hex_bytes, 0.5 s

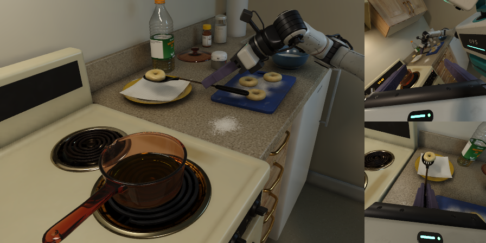R 65 328 790, -71 64 30, 41 2 91, 8. L 267 205 202, -19 14 97, 90 41 12, 128. Camera 412, -1 50 87, 100 3 0

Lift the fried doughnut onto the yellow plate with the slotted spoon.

8549BD95494C66BA74FFF800800800800800800000
